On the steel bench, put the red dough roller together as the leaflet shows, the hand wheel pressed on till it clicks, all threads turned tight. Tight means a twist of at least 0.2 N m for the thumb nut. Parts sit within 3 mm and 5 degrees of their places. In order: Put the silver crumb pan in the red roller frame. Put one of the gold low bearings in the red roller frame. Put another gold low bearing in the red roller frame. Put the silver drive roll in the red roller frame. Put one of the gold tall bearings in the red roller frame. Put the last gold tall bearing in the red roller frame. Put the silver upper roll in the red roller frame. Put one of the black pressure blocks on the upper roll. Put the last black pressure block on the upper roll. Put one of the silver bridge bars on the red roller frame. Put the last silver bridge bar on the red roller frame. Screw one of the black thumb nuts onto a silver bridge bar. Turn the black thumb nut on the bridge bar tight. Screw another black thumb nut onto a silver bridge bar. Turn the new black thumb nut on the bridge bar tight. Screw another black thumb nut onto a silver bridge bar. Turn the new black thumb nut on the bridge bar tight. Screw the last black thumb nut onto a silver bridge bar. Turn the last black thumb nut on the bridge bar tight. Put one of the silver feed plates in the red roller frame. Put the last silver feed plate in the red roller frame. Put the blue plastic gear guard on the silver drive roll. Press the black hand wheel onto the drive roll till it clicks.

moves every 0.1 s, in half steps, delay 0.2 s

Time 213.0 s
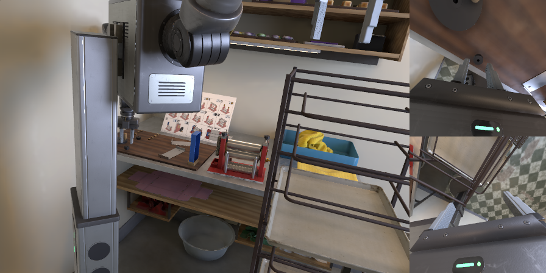C518 R570495409500600500545500411110e525428363 L418638608500600500600500504038e400508618

L502518500
L502536500500502500500
L502542500
L500532500
L500520500e506516499
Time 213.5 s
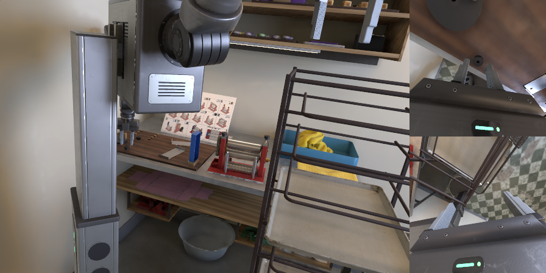C518 R570495409500600500545500411110e525428363 L419642608500600500600500503038e404513620

Le498508498
hold
L500498500502500498462
hold
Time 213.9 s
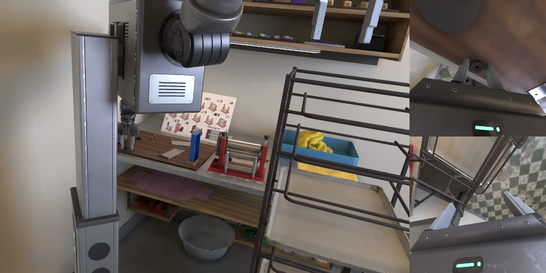C518 R570495409500600500545500411110e525428363 L418646608500600500600500503038e405515620

hold
hold
hold
hold
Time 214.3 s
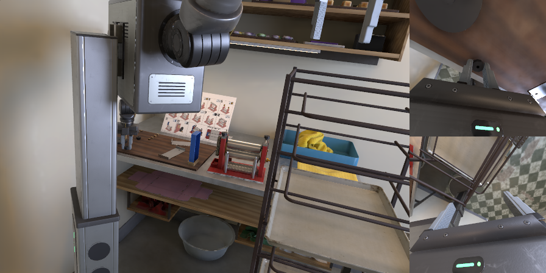C518 R570495409500600500545500411110e525428363 L418646608500600500600500503024e405515620

L508480501500496500500
L522460504500490500500
L549446511500480500500
L576444515500470500500
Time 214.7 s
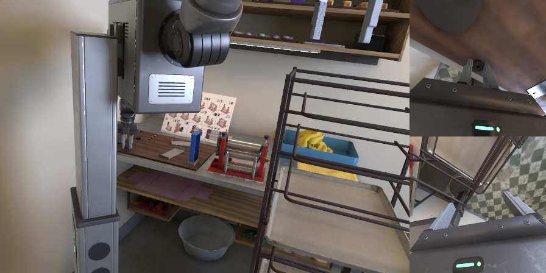C518 R570495410500600500545500411110e525428363 L421641608500600500600500508024e403512619

L594442517498464502500
L600446516498462502500
L604448514500462500500
L605448510500462500500
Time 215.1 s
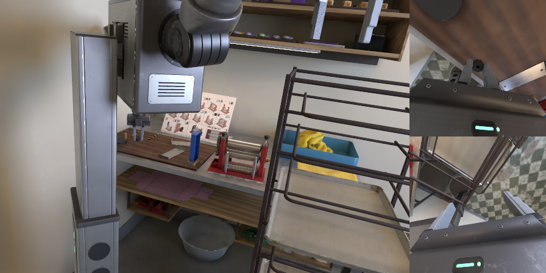C518 R570495409500600500545500411110e525428363 L439630612500600500595500532024e403509620

L603450508500462500500
L605450504500460500500
L606450500500460500500
L608450495500462500500e578514520
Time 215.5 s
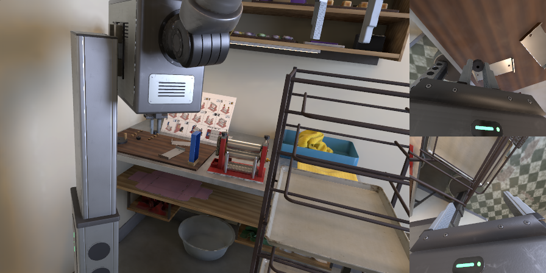C518 R570495409500600500545500411110e525428363 L460619613501600500583499556024e411512623

L606452492498462502500e587506522
L605452490500462502500e590504519
L603452486500462500500e590506513
L605452482500462500500e595504509
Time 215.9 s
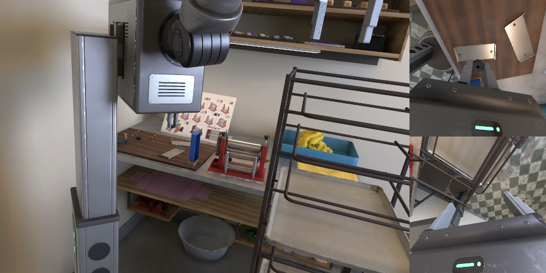C518 R570495409500600500545500411110e524428364 L479611612500600500568500573024e427513627

L604454478500460500500e605486506
L606456472500460500500e615470501
L604456470500462500500e612452497
Re500502500 L601456466500462500500e613442489
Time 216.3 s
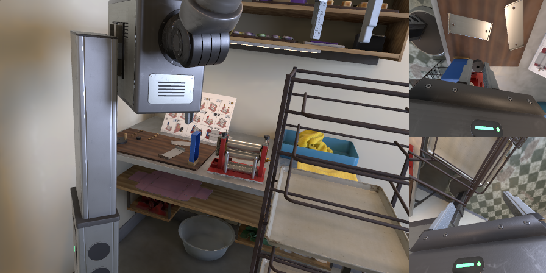C518 R570495409500600500545500411110e525428363 L499602608500600500546500589024e447511628

Re502502498 L601456464500462500500e612438479
L601456460500462500500e610450471
L596462456500464500500e599460468
L594466455498464500500e597462460
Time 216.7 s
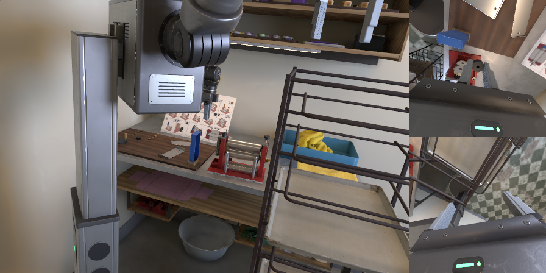C518 R570495409500600500545500411110e525428363 L522592600500600500518500598024e470500625

L582474458500468500500
L573482463500472498500
L546512475500482498500
L527538485500490498500
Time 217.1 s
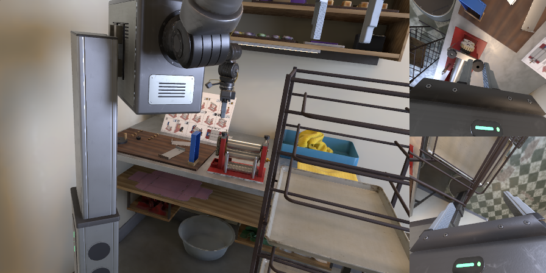C518 R570495409500600500545500411110e525429363 L538588592500600500497500600024e487495618

L508550495500496500500
L502546500
L500534502
L500524500
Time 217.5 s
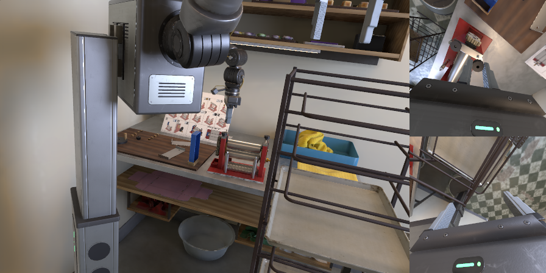C518 R570495409500600500545500411110e525429363 L540596591500600500495500600024e491501615

hold
hold
hold
L498500500
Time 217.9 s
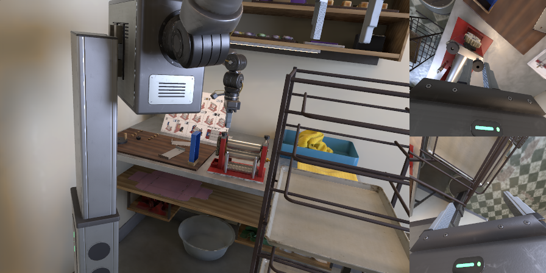C518 R570495409500600500545500411110e525429363 L540599591500600500495500600024e491503615

hold
hold
hold
L500508498500498500500
L502514500
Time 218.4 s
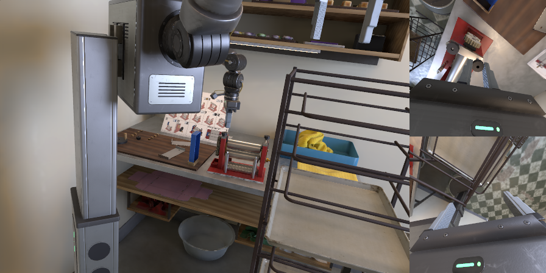C518 R570495409500600500545500411110e525429363 L540599591500600500495500600024e491503615

L502516500
L500512500
L500508500
hold
